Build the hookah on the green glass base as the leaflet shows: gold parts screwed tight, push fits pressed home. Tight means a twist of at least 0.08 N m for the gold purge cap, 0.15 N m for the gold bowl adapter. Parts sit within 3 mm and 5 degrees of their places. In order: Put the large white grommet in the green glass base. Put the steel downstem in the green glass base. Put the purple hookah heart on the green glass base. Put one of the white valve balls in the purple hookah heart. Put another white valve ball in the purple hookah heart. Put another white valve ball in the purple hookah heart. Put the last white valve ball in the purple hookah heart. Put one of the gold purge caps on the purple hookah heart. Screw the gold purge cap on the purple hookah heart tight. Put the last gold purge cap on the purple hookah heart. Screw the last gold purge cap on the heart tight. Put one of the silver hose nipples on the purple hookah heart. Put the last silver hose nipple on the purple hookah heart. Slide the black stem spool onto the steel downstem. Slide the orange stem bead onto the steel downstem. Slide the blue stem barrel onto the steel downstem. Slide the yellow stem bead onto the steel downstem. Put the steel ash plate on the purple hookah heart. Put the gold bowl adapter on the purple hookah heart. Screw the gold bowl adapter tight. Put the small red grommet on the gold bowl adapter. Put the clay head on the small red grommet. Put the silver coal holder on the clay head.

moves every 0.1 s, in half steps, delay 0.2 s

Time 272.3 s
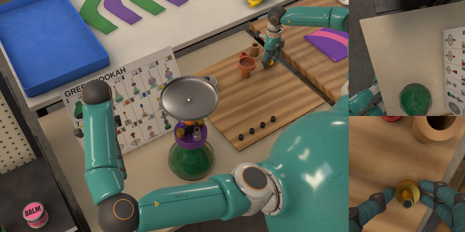C549 R581801577499600500557501582035t500474645i512525647m488525647e642722536 L443740424500600499469501595126t500602626i512400630m488397628e461701355

Rt500505500i500495500m500495500
Rt500500501i500495500m500495500
Rt500501499i500498499m500499499
Rt500506498i500496499m500497499
Rt500511496i500494498m500495498
R500494500t500512496i500492497m500493498
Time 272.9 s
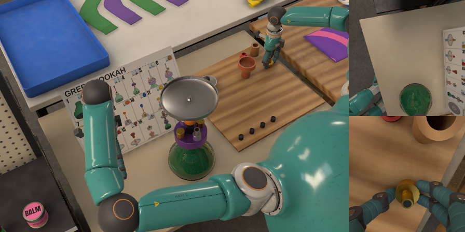C549 R581801577499600500557501582028t500476646i512521647m488521647e642722536 L443740424500600499469501595126t500602626i512400630m488397628e461701355

R500470500i500491497m500492497
R495442496500498500500
R488420482500490500500m500492498
R477408467500480500500e503460494
R470408455499472498500
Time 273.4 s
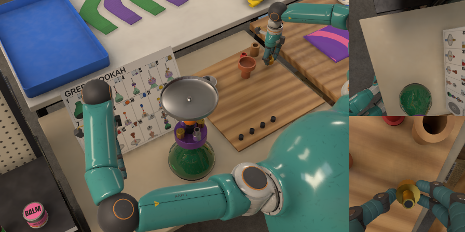C549 R580790575499600500554501584025t500479645i512521647m488520646e643718535 L443740424500600499469501595126t500602626i512400630m488397628e461701355

R464412447499468498500
R461418442500466500500
R457418439500464500500
R456422437499464498500
R454424434500462500500
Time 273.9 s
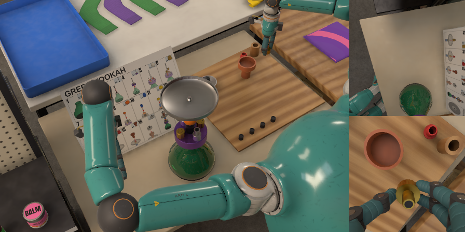C549 R570766561500600500527500596025t500479645i512521647m488520646e641710535 L443740424500600499469501595126t500602626i512400630m488397628e461700355

R454426434500462500500e465472499
R454428434497464499500e460468497
R453430432497462499500
R452434431500462500500
R452438431500464500500
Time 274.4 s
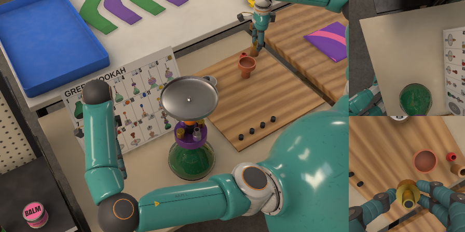C549 R559748545500600500496500600025t500479645i512521647m488520646e631702534 L443740424500600499469501595126t500602626i512400630m488397628e461701355

R451438429500462500500
R451440429500462500500e443460484
R448442428500462500500e443450477
R448446428498464501500e444442469
R447450426498464501500e441452469
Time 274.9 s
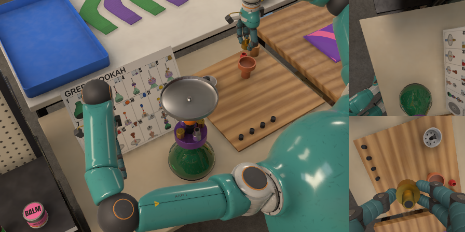C549 R544729524500600501458499591025t500479645i512521647m488520646e615693531 L443740424500600499469501595126t500602626i512400630m488397628e461701355

R449452425500462500500e437466469
R448456424500462500500e435470465
R446460424500464500500e439460456
R446462423500462500500e439462452
R447468422498462501500e437474453
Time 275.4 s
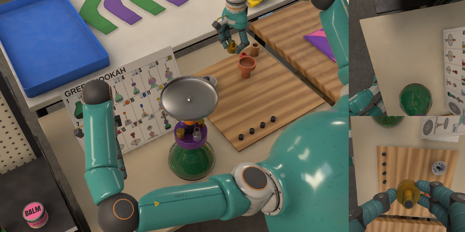C549 R529717503500600500429500570025t500479645i512521647m488520646e598682521 L443740424500600499469501595126t500602626i512400630m488397628e461701355

R445474421498462501500
R445478421500464500500
R444484419501464502500
R443492418501462502500
R444500419500462500500
